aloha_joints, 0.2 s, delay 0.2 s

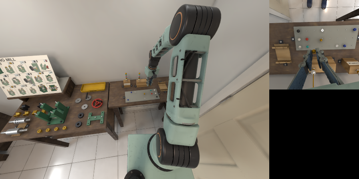R joints 6 37 7 101 -6 42 -16, 536 -7 130, 0 0 -100, -34 94 0, 15. Torso joints 414. Base. Camera -5 134 734, 62 -1 -79, -2 -100 0
[0.112, 0.649, 0.125, 1.758, -0.106, 0.737, -0.282, 0.11, 0.414, 0.000, 0.000, 0.000]

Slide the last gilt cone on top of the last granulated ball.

[0.096, 0.700, 0.134, 1.423, -0.095, 1.018, -0.293, 0.08, 0.414, 0.000, 0.000, 0.000]
